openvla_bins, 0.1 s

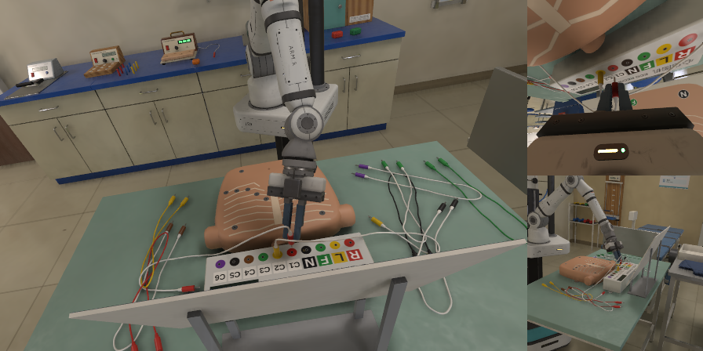R 58 120 599, -10 99 2, 94 10 -34, 11. Base. Camera 1374, -14 -78 -62

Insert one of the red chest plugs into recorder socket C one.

128 128 128 128 128 128 1 128 128 128
